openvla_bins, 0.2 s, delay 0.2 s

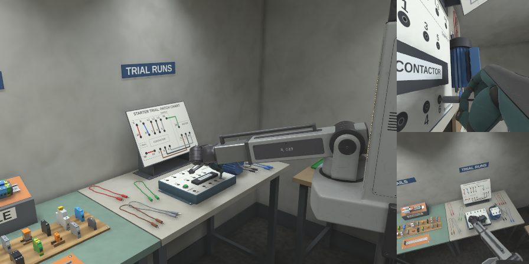R 124 191 1548, 69 65 32, 3 -46 89, 0, tips 16 41 102, 20 52 102, 7 33 70, -8 29 64, -17 30 57. Base. Camera 667, -1 -97 -26

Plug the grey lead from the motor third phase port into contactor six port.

128 131 130 128 128 128 1 129 132 125 129 125 125 128 128 128 128 128 128 128 128 128 128 128 128
